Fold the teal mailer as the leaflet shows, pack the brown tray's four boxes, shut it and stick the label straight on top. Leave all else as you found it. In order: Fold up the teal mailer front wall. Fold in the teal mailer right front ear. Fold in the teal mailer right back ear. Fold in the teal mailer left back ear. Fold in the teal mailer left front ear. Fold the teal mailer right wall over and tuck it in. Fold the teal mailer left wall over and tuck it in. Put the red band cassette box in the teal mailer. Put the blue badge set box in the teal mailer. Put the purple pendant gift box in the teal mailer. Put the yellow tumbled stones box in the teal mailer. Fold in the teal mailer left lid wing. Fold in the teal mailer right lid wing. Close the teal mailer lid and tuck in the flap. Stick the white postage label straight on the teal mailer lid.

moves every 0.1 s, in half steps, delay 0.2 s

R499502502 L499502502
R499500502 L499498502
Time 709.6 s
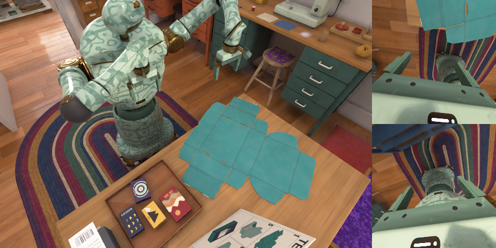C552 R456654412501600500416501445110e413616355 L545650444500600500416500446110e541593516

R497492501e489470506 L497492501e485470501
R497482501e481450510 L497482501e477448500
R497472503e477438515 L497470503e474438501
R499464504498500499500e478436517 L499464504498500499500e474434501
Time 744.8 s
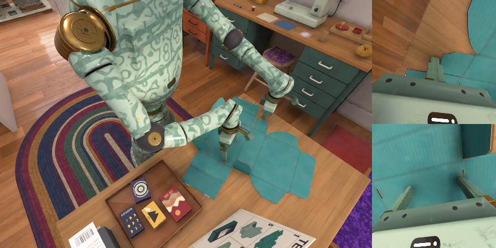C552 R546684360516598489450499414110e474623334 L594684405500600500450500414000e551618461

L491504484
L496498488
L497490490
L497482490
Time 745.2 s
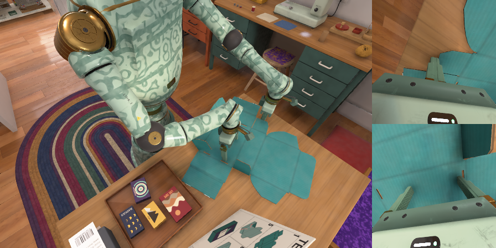C552 R546684360515598489450499414110e474623334 L593684403501600501450501413000e551618460

L496478488
L495474485
L493472480
L488470476
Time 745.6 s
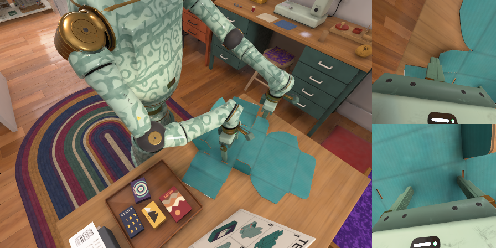C552 R546684360515598490450499414110e474623334 L592679403501600501450501413000e552617461

L484470468
L476468457495500502500
L467466440492500505500
L461478429488500508500
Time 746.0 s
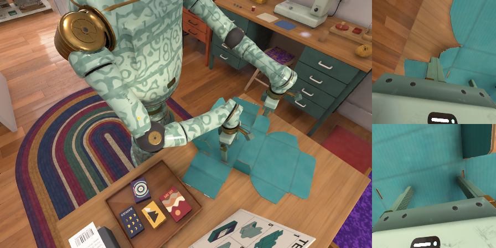C552 R546684360515598489450499414110e474623334 L590671398501600500450501413000e552616460

L458498424486500510500
L459522427486500510500
L465540435486500508500
L470552444486500508500
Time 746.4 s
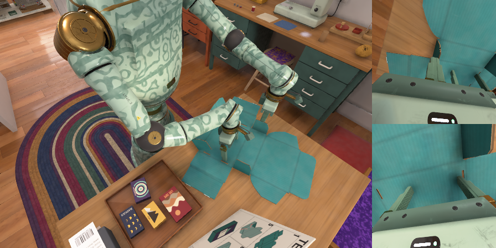C552 R546684360516598489450499414110e474623334 L581668384495600492450490414000e550616452

L475558454486500508500
L482556468487502506500
L490548481490500505500
L497532490495500502500
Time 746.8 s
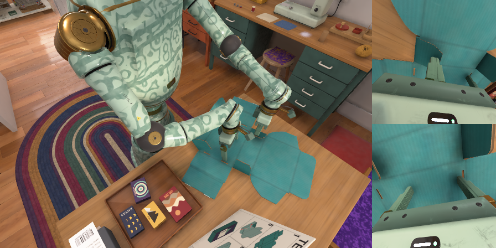C552 R546684360515598489450499414110e474623334 L576678374490598483451480415000e546618446

hold
hold
hold
hold
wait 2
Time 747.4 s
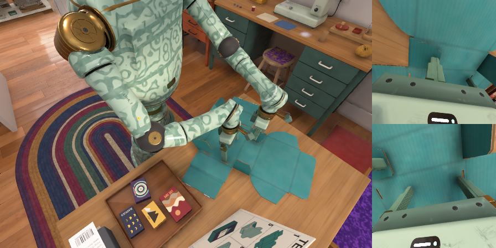C552 R546684360515598489450499414110e474623334 L575681373489598481451478416000e544618445

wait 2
L498488489
L491464484
L490440494
L490430520
L478444552500500500500e523510573
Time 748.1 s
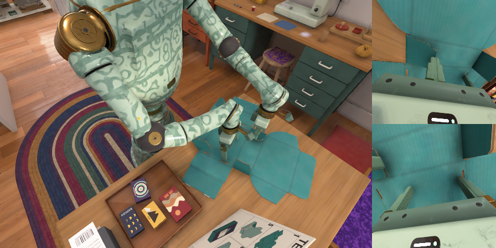C552 R546684360515598490450499414110e474623334 L573674372490597480451478416000e545618446

L464466576501500498500
L456480592501500498500
L456484599501500498500
L466486605501500498500
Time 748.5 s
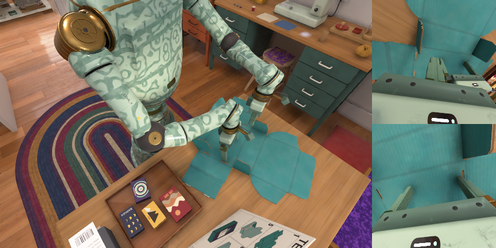C552 R546684360515598490450499414110e474623334 L566663386492598480451479416000e548622465

L476488608500500500500
L470490606
L456494599502500501500e489486603
L433502581502500501500e478492586
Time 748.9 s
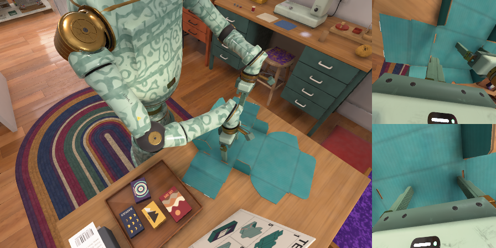C552 R546684360515598489450499414110e474623334 L559660408494598479450479416000e547622489

L414512563e472498568
L410516551e472500556
L418518541e472502545
L444532528
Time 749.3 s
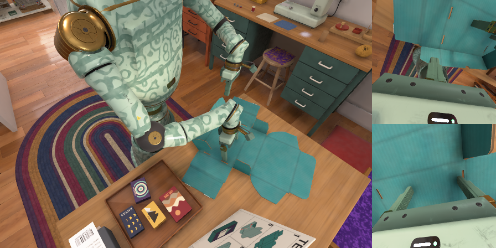C552 R546684360515598489450499414110e474623334 L542660422495598479450479416000e540622504

L473552515
L493582506
L503598503
L504570501
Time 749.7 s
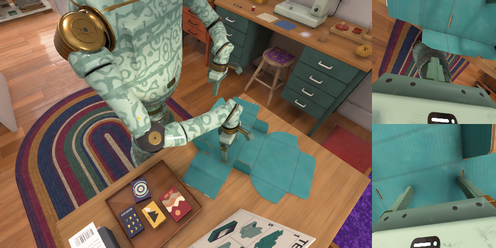C552 R546684360515598489450499414110e474623334 L534670426494598480451480416000e533625509

L502528501
hold
hold
hold
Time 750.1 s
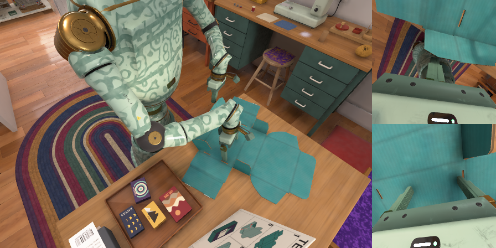C552 R546684360515598489450499414110e474623334 L534679426494598480451479416000e529627509

hold
L504504500
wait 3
L532500506
L558494509
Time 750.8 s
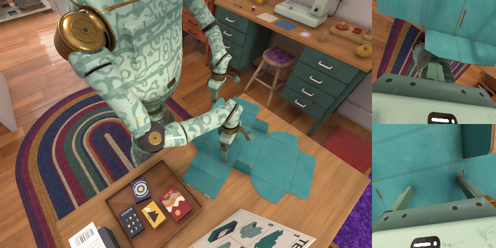C552 R546684360515598489450499414110e474623334 L534679426494598480451479416000e529627509

L569486499
L565480480
L558480456
L543482437501500503500
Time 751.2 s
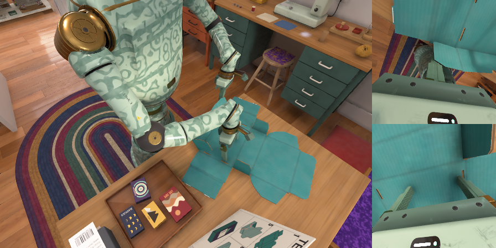C552 R546684360515598489450499414110e474623334 L546675426494598480451479416000e535624508

L521484422
L504488416503500503500
L481496416503500503500e511516414
L464502422502502505500e498518422
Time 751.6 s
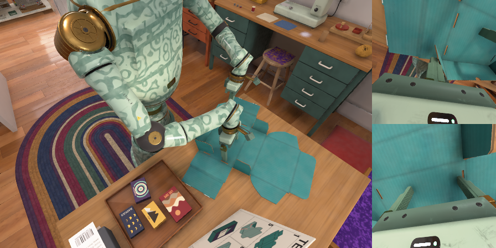C552 R546684360515598489450499414110e474623334 L552671412492598481451479415000e542626492

L446516441
L437526457
L442532478
L456530492
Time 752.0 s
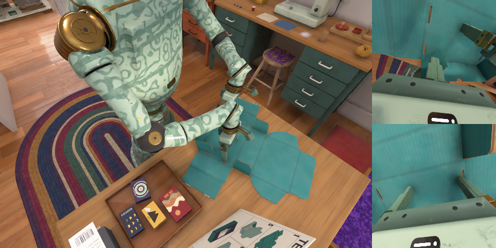C552 R546684360515598489450499414110e474623334 L542674399490598482451479416000e539630479

L477522500
hold
hold
hold
